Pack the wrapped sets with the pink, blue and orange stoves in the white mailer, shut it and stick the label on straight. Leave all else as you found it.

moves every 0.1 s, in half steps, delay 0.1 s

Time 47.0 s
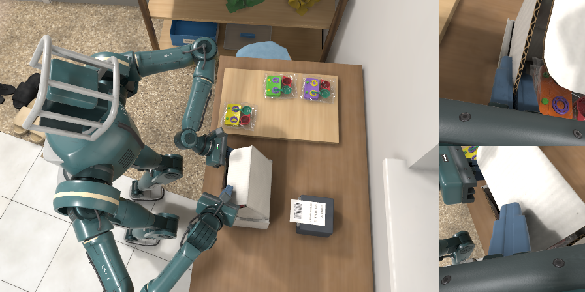C566 R498773336533557575592500460000e429775249 L512794369586551493492499400002e478754445

L500504500501500506520
hold
L502504500
hold
hold
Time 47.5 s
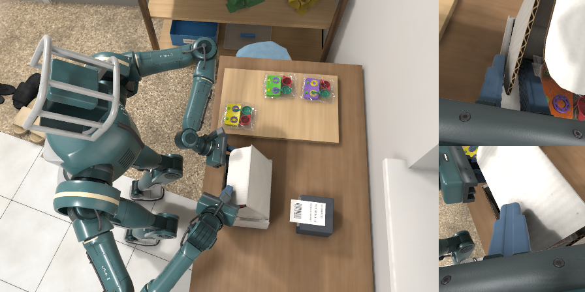C566 R498773336533557575592500460000e429775249 L512795369585553493492499400022e478754445

hold
L496500501500502500507
L489500502500508500500
L483500503502516500510
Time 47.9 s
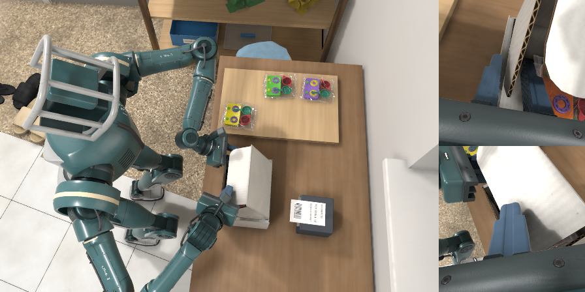C566 R498773336533557575592500460000e430775249 L512795369584553493492499400023e478754446

L475500503502524500500
L467500502500532500500
L465500503500536502500
L467500504500536502500
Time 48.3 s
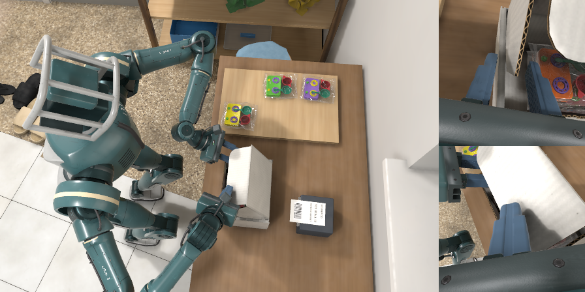C566 R498773336533557575592500460000e430775249 L507795370582553479475500403033e476753453

L471500504500536500500e476488561
L474500507500538500495
L480496517502538502500
L488494530502536502491
